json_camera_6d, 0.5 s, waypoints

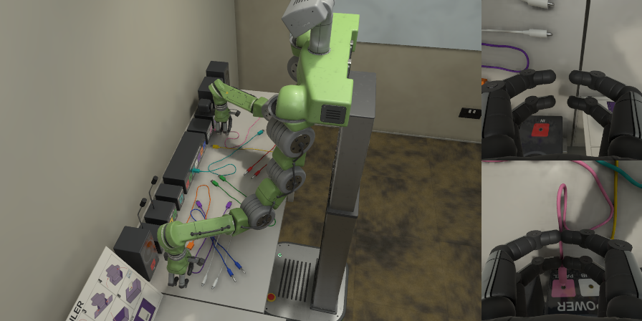R -77 -142 2105, 10 72 68, -24 68 -69, 0, tips 19 -7 132, 18 6 132, -18 8 131, -18 -8 131. L -201 411 1492, 4 71 70, -23 69 -69, 14, tips 18 15 131, 18 -15 130, -18 -15 131, -18 15 131. Base. Camera 2249, -4 -72 -70
{"right": {"position": [-0.077, -0.142, 2.105], "rotation": [0.965, 0.100, -0.241, -0.243, 0.682, -0.690], "gripper": 0.000, "thumb": [0.019, -0.007, 0.132], "index": [0.018, 0.006, 0.132], "middle": [-0.018, 0.008, 0.131], "ring": [-0.018, -0.008, 0.131]}, "left": {"position": [-0.201, 0.411, 1.492], "rotation": [0.972, 0.133, -0.193, -0.230, 0.687, -0.689], "gripper": 0.014, "thumb": [0.018, 0.015, 0.131], "index": [0.018, -0.015, 0.130], "middle": [-0.018, -0.015, 0.131], "ring": [-0.018, 0.015, 0.131]}, "base": [0.000, 0.000, 0.000]}

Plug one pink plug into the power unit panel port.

{"right": {"position": [-0.091, -0.140, 2.110], "rotation": [0.965, 0.098, -0.244, -0.243, 0.682, -0.690], "gripper": 0.000, "thumb": [0.019, 0.002, 0.125], "index": [0.018, -0.009, 0.123], "middle": [-0.018, -0.004, 0.123], "ring": [-0.018, 0.005, 0.123]}, "left": {"position": [-0.202, 0.411, 1.493], "rotation": [0.972, 0.133, -0.193, -0.231, 0.687, -0.689], "gripper": 0.015, "thumb": [0.018, 0.016, 0.131], "index": [0.018, -0.015, 0.130], "middle": [-0.018, -0.015, 0.131], "ring": [-0.018, 0.016, 0.130]}, "base": [0.000, 0.000, 0.000]}
